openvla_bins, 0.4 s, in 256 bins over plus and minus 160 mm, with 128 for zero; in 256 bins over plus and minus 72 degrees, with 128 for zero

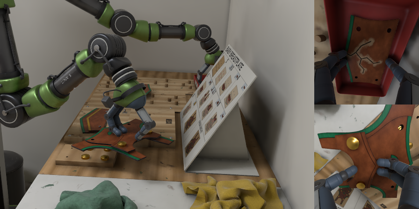R -70 86 955, -1 95 31, -81 -19 56, 39, tips 0 -28 129, 12 29 131, -12 28 131. L 249 -96 1675, -4 94 33, 100 3 6, 91, tips 0 54 145, 12 -54 146, -12 -55 147. Base. Camera 453, 4 -94 -33

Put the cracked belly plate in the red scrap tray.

128 128 128 128 128 128 50 128 128 128 128 128 128 128 128 128 128 119 124 128 128 128 186 128 128 128 128 128 128 128 129 128 128 128 128
